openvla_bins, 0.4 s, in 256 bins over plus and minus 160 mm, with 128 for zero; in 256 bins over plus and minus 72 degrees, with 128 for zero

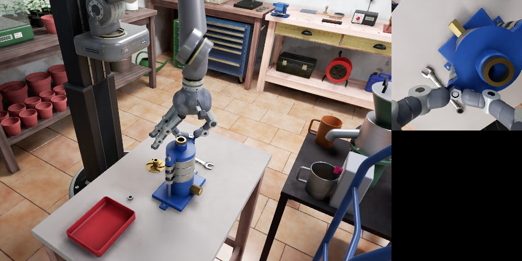R -16 20 889, -5 82 58, -97 10 -22, 13, tips 0 -20 157, 30 115 164, 0 16 159, -30 115 165. Camera 713, 5 -82 -58

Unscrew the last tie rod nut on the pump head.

128 127 128 124 196 176 30 128 127 128 128 132 125 128 129 128 128 127 129
